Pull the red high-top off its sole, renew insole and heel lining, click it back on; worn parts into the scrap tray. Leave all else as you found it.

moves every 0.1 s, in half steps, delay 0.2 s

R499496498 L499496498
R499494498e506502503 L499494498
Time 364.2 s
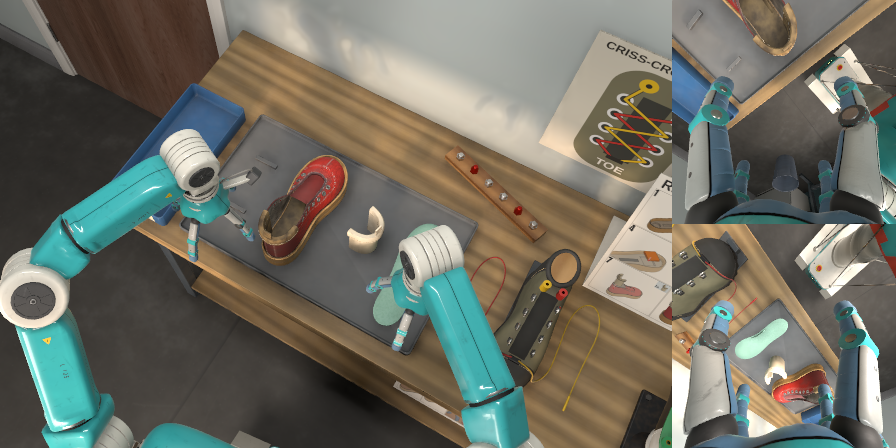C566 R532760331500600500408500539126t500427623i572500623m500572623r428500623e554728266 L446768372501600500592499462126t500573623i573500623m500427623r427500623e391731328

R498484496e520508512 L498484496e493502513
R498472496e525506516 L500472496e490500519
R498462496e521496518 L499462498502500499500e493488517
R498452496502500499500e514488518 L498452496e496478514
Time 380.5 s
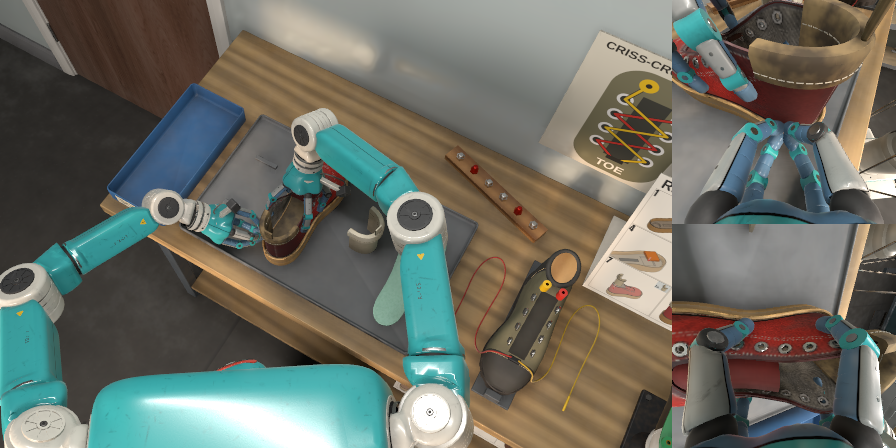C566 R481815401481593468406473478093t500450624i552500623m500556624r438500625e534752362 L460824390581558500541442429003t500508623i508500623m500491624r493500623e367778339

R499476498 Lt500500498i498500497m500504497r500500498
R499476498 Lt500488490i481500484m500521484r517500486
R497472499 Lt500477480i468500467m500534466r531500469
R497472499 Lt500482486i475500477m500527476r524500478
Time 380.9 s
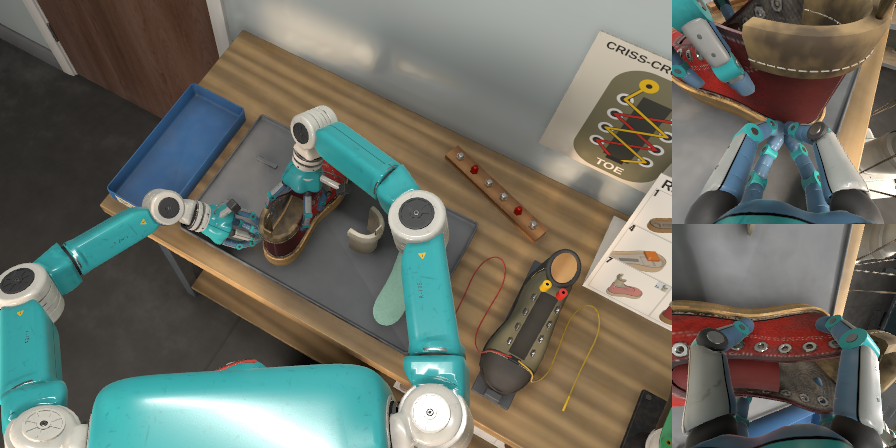C566 R481812401482593468406474478093t500450624i552500623m500556624r438500625e535750362 L460824390581558499541442429003t500508622i508500622m500492623r492500622e368778339

R499480498 Lt500490493i484500488m500518487r515500489
Lt500497497i493500495m500508494r506500496
Lt500503501i502500501m500499500r497500501
hold
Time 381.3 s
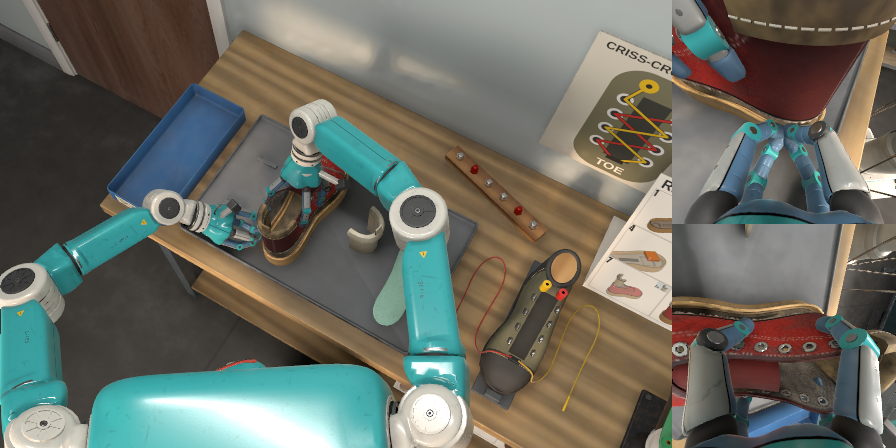C566 R481808401481593468406474478093t500450624i552500623m500556624r438500625e535748362 L460824390581558499541442429000t500506620i506500620m500494621r494500619e368778339

hold
hold
Lt500493496i490500493m500511493r510500494
Lt500482486i475500478m500526477r525500479
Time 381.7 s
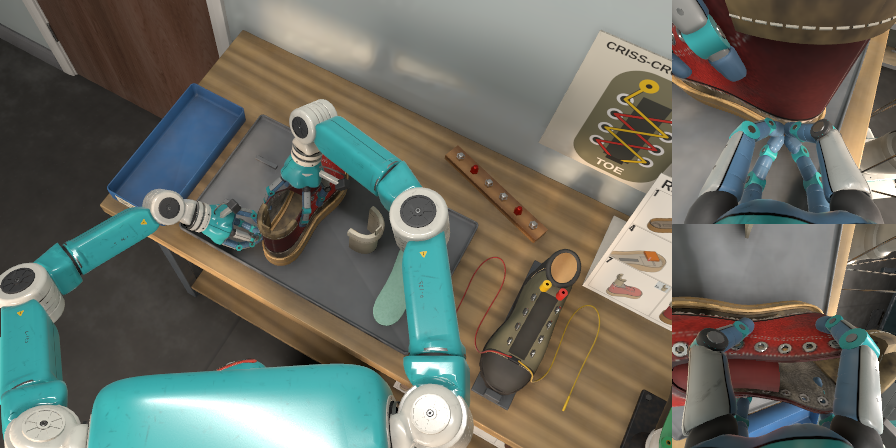C566 R481808401481593468406474478093t500450624i552500623m500556624r438500625e535748362 L460824390581558499541442429004t500509621i508500621m500492621r491500620e368778339

Lt500473476i465500461m500535460r534500463
Lt500480484i472500474m500529472r527500475
Lt500487491i480500484m500521483r520500485
Lt500493495i487500492m500513491r512500492
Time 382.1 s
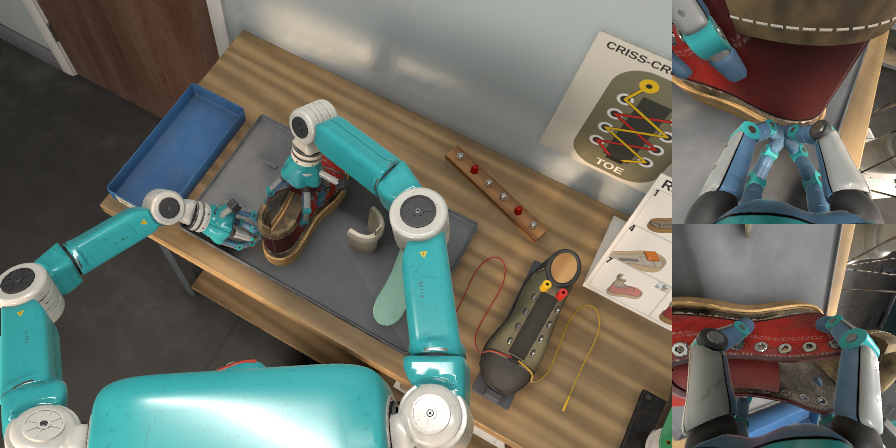C566 R481808401481593468406474478093t500450624i552500623m500556624r438500625e535748362 L460824390581558499541442429000t500505618i505500618m500495619r495500618e368778339

Lt500499499i495500498m500505498r504500499
Lt500504502i502500503m500498502r497500503
Lt500503501i502500501m500498501
Lr499500501
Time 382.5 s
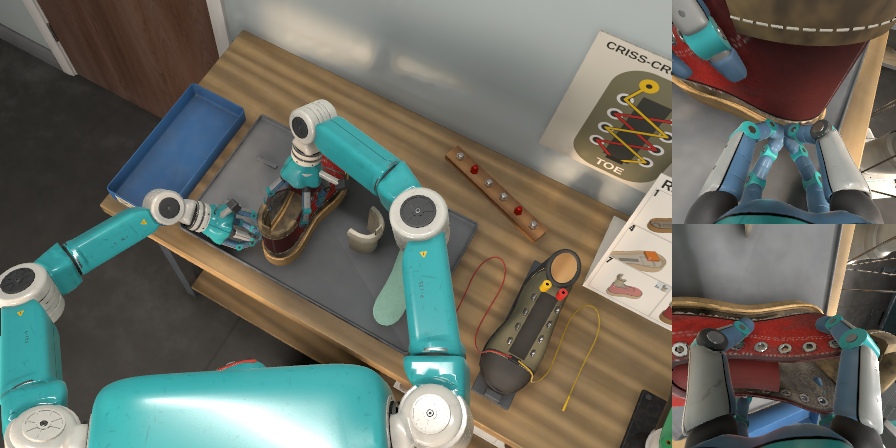C566 R481808401481593468406474478093t500450624i552500623m500556624r438500625e535748362 L460824390581558499541442429001t500508620i506500619m500493620r493500619e368778339

Lt500495496i490500493m500510493r509500494
Lt500482488i475500479m500525478r525500479
Lt500474477i466500463m500534461r534500462
Lt500480485i473500475m500527474r526500475
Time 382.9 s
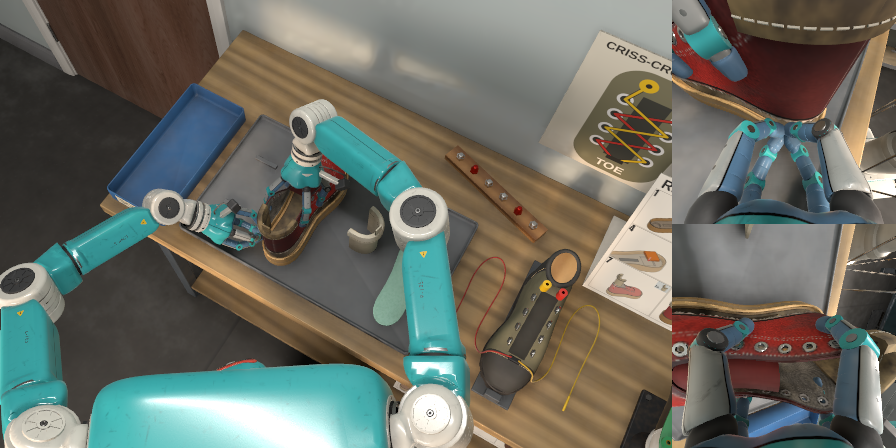C566 R481808401481593468406474478093t500450624i552500623m500556624r438500625e535748362 L460824390581558499541442429002t500508619i506500619m500493620r493500619e368778339

Lt500487491i480500485m500520484r519500485
Lt500493496i488500493m500513492r511500493
Lt500499499i496500499m500504498r503500499
Lt500504501i503500502m500498502r496500502
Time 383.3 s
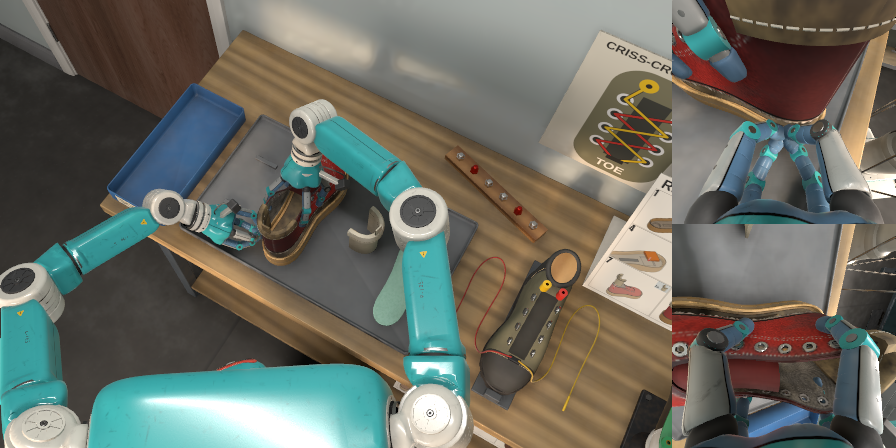C566 R481808401481593468406474478093t500450624i552500623m500556624r438500625e535748362 L460824390581558499541442429000t500506619i505500618m500494618r495500618e368778339

Lt500503501r497500502
Lt500502501
Lt500495497i491500495m500510494r509500495
Lt500482488i476500480m500525479r525500480
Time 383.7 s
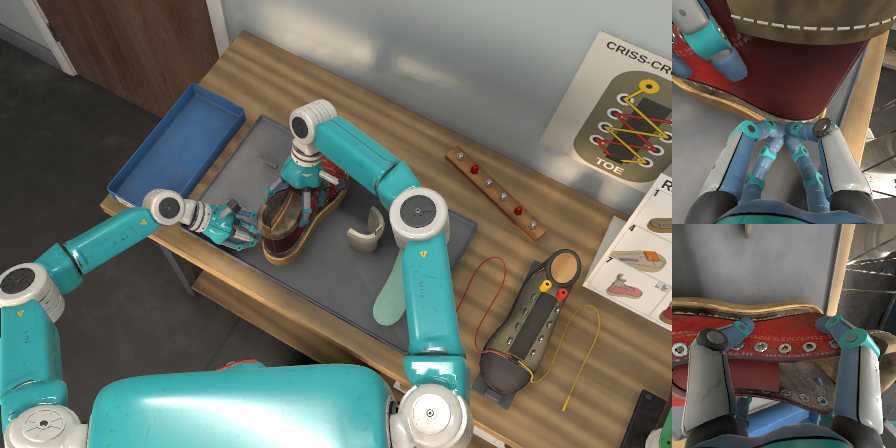C566 R481808401482593468406474478093t500450624i552500623m500556624r438500625e535748362 L460824390581558499541442429005t500510620i508500620m500491621r491500620e368778339

Lt500474477i466500463m500534461r535500463
Lt500481485i474500474m500528473r527500475
Lt500487491i481500485m500520484r519500485
Lt500493496i489500493m500513492r511500493
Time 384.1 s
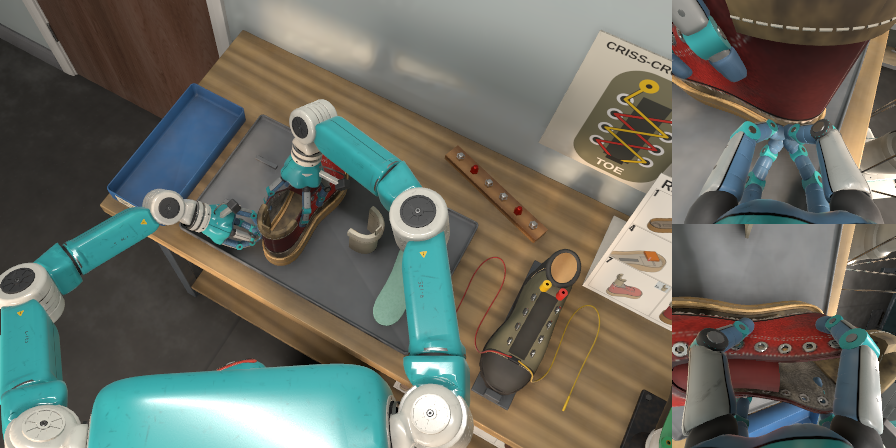C566 R481808401481593468406474478093t500450624i552500623m500556624r438500625e535748362 L460824390581558499541442429000t500506618i504500617m500494618r496500618e368778339

Lt500499499i497500499m500505498r503500499
Lt500504502i503500503m500498502r496500503
hold
hold
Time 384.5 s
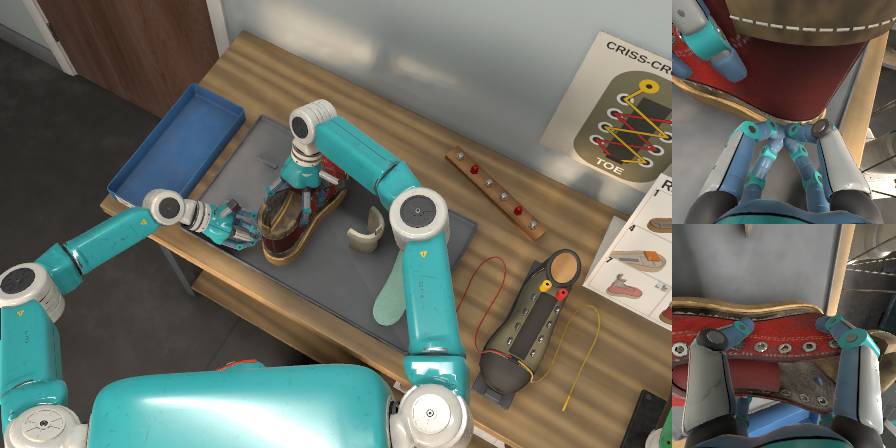C566 R481808401481593468406474478093t500450624i552500623m500556624r438500625e535748362 L460824390581558499541442429002t500508619i506500619m500492620r494500619e368778339

Lt500493495i488500492m500514491r512500492
Lt500480486i473500476m500528475r528500476
L493490499t500481485i474500475m500527474r527500475
L473476501t500495494i490500489m500511489r511500489
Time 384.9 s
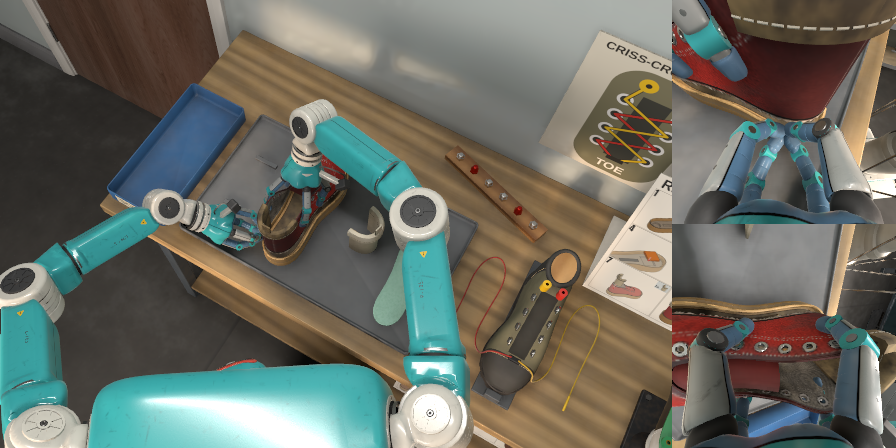C566 R481808401481593468406474478093t500450624i552500623m500556624r438500625e535748362 L460824390581558499541442429002t500508619i506500619m500493620r494500619e368778339

L459460499500500504500t500513502i512500502m500488502r488500502
L456446498499496514500t500522504i524500505m500476505r477500505
L464434496496494522500t500520505i523500506r477500506e470418511
L471424493495492530500t500511503i515500504m500486504r485500504
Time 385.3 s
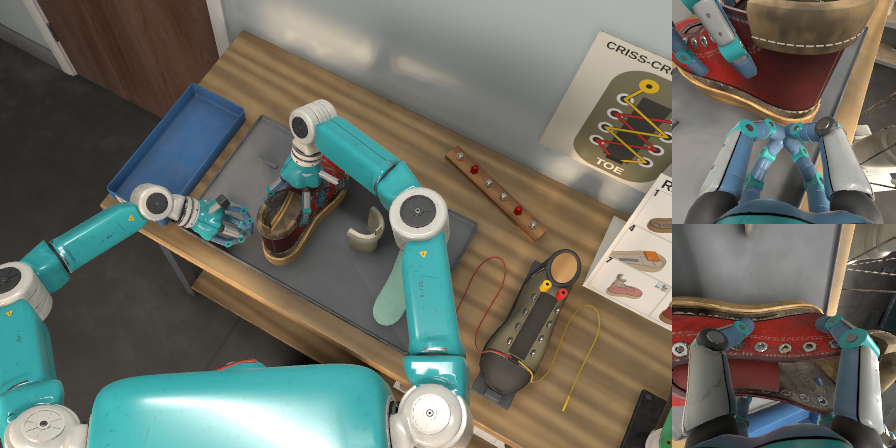C566 R481808401481593468406474478093t500450624i552500623m500556624r438500625e535748362 L454818390580560500542443429009t500512618i509500617m500490618r491500618e363775339

L479420491495492534500t500502502i505500502r495500502
L485420490496490536500t500499501i500500501m500501501
L497422490495490537500t500498500m500502500r501500500
L508424489495490537500t500498500i498500500m500503500r502500500
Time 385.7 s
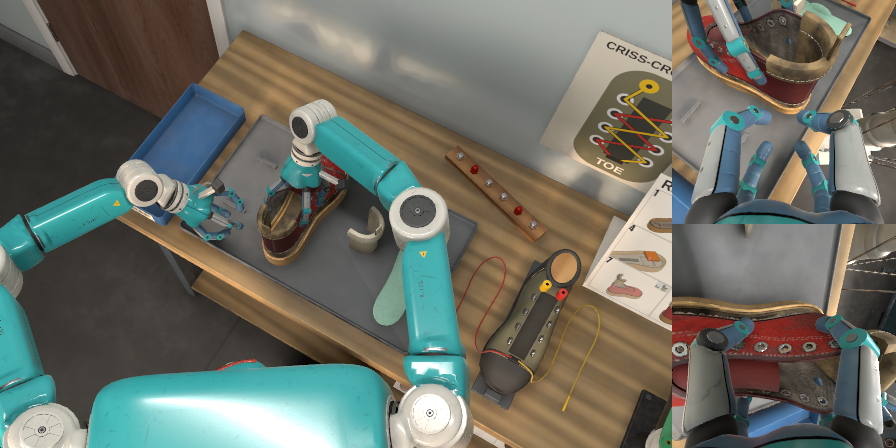C566 R481808401481593468406474478093t500450624i552500623m500556624r438500625e535748362 L448803389564577502558453434042t500527623i527500623m500472623r473500623e359755342

L520428487496492536500t500498500i498500500
L527432488496492536500m500502500r502500500
L534440487495490537500t500499500
L543456482495490537500i499500500m500501500
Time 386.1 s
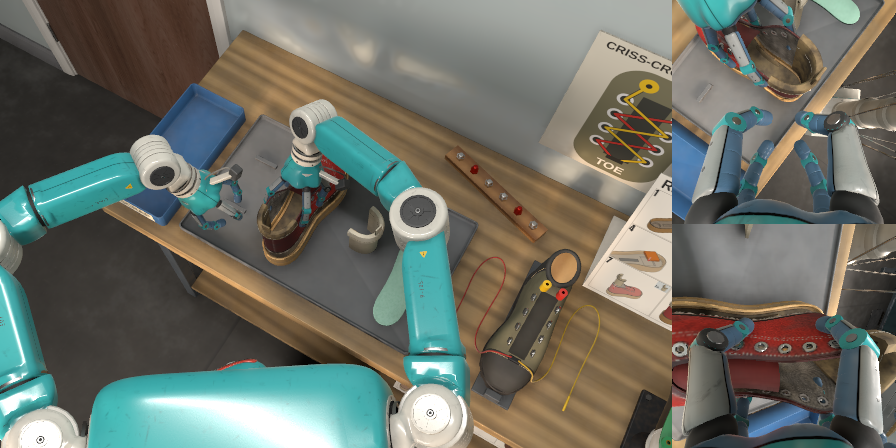C566 R481808401481593468406474478093t500450624i552500623m500556624r438500625e535748362 L450787387541591503574469440037t500525623i525500623m500474623r475500623e366736345

L553472476496490536500t500499500i499500500m500501500r501500500
L560488473496490536500
L556498473496492531500i499500500m500502500r501500500
L540500481498496522500m500501500
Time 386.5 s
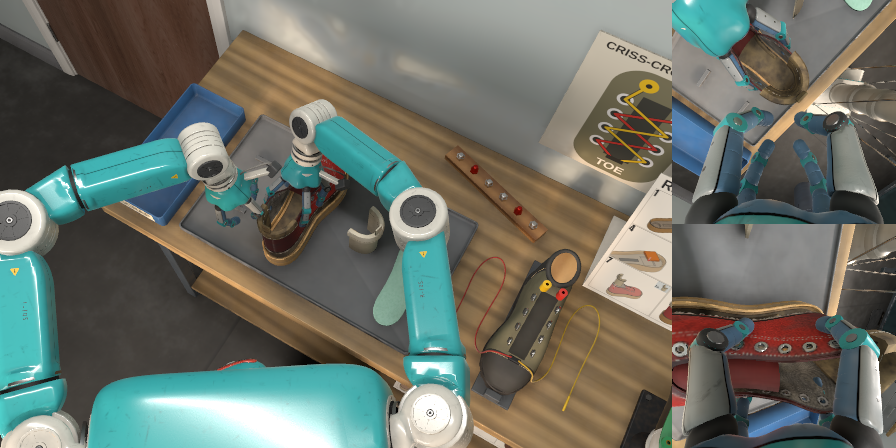C566 R481808401481593468406474478093t500450624i552500623m500556624r438500625e535748362 L459780384515599501584488447035t500524623i524500623m500475623r476500623e384724349

L519498490498498510500
L508498494500498504500
hold
hold
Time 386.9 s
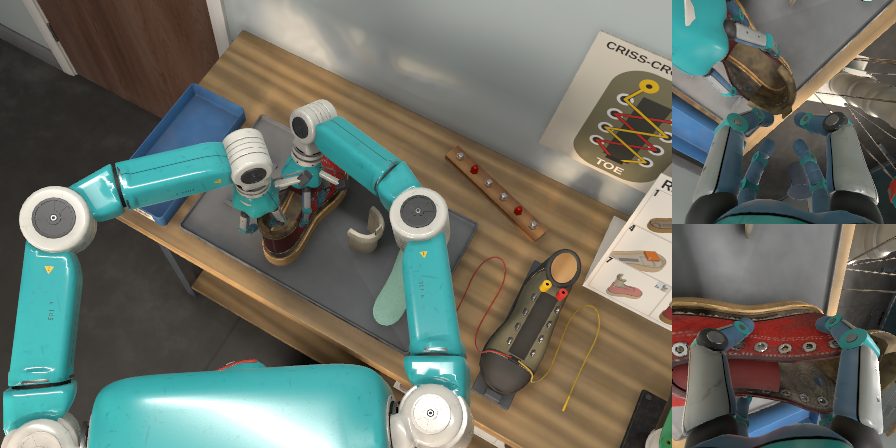C566 R481808401481593468406474478093t500450624i552500623m500556624r438500625e535748362 L466780380501600500587499450034t500524623i524500623m500476623r476500623e400721349

hold
hold
L502512499499500498500
L502526499
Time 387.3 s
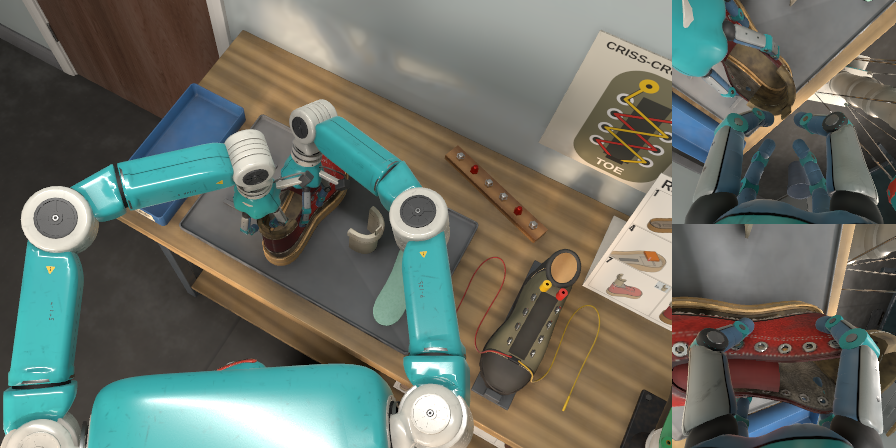C566 R481808401481593468406474478093t500450624i552500623m500556624r438500625e535748362 L466780380501600500587499450034t500524623i524500623m500476623r476500623e401721349

R499496498 L501532497499500498500
L501530497
L501526497
L501522497e500504500
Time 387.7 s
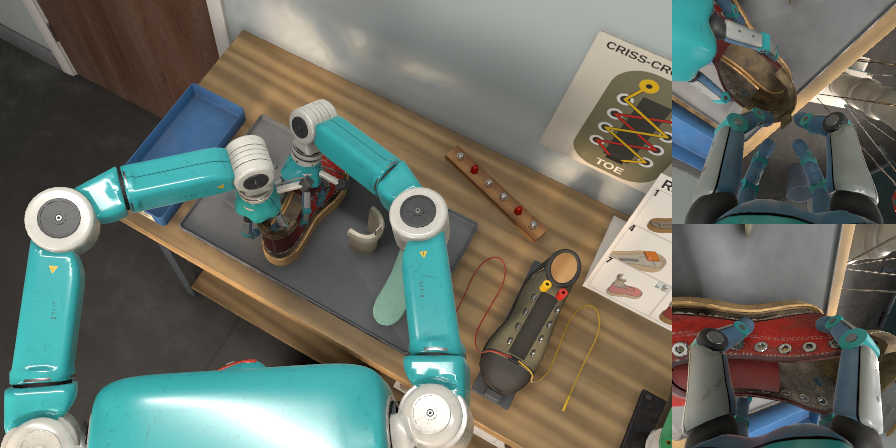C566 R481808401481593468406474478093t500450624i552500623m500556624r438500625e535748362 L466786380502600499587498450034t500524623i524500623m500476623r476500623e401724350

L501514497e500504500
L502506499e500504500
L499502498
hold
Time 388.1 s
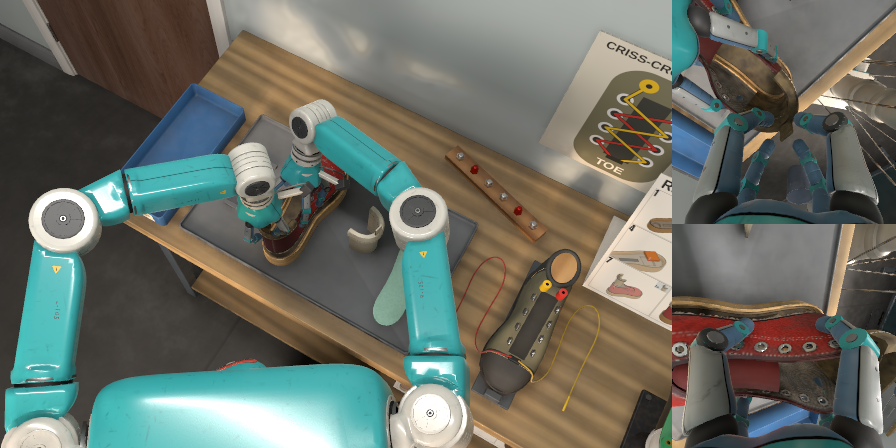C566 R481808401481593468406474478093t500450624i552500623m500556624r438500625e535748362 L467791380502600499587498450034t500524623i524500623m500476623r476500623e401726351

hold
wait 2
L499496498498498496500t500496500i495500500m500506500r505500500
L498494496499498494500
Lt500496501i495500500m500506500r505500500
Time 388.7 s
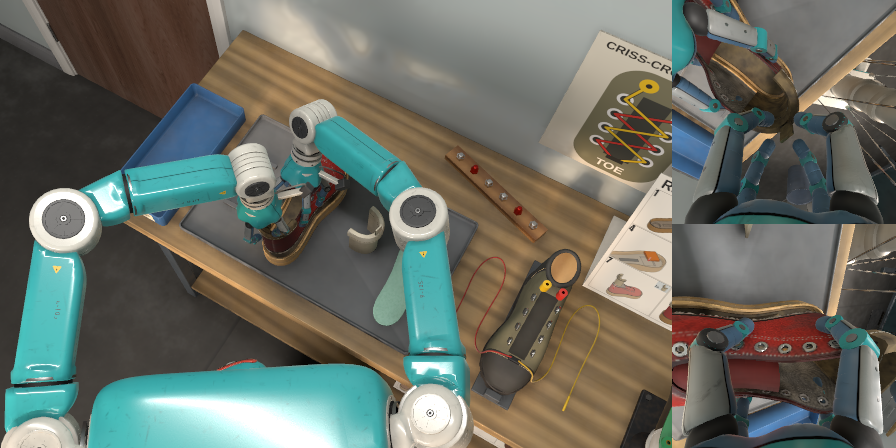C566 R481808401481593468406474478093t500450624i552500623m500556624r438500625e535748362 L466791380502600499587498450034t500524623i524500623m500477623r477500623e401726351

L499496498t500496501i495500500m500506500r505500500
Lt500495500i495500500m500506500r505500500
Lt500494500i495500500m500506500r505500500
Lt500494500i494500500m500506500r505500500
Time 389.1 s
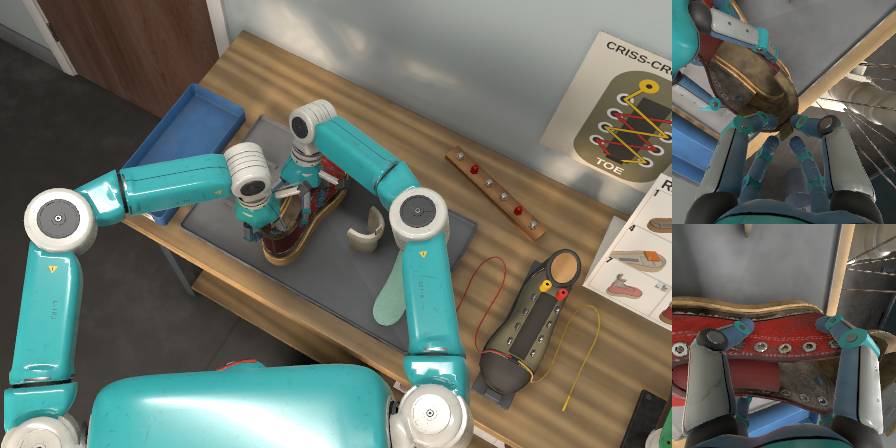C566 R481808401481593468406474478093t500450624i552500623m500556624r438500625e535748362 L466791380505600499587495451022t500518624i518500623m500484624r482500623e399726351

Lt500499500i494500500r505500500
Li494500500m500502499r506500500
Li494500500r506500500
Li494500500r506500500
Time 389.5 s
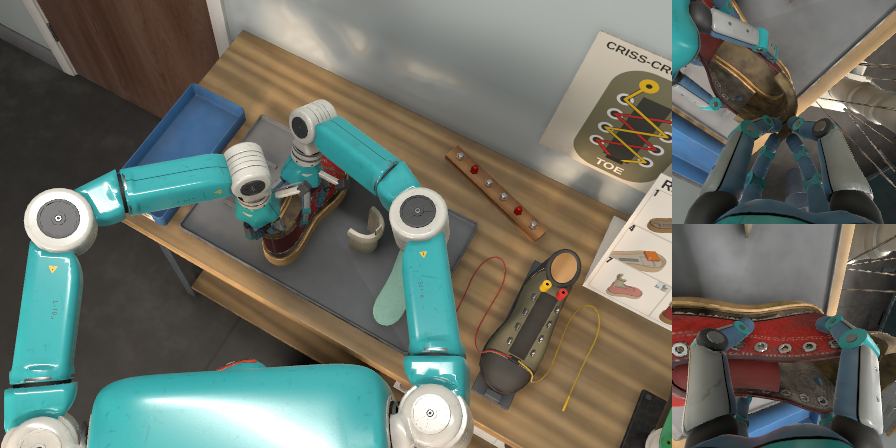C566 R481808401481593468406474478093t500450624i552500623m500556624r438500625e535748362 L466791380505600499587495451016t500516624i512500624m500487625r488500624e399726351

Li494500500m500501499r506500500
Lt500494497i493500496m500508496r506500496
Lt500485492i482500487m500521488r518500487
Lt500478487i473500477m500530479r527500477
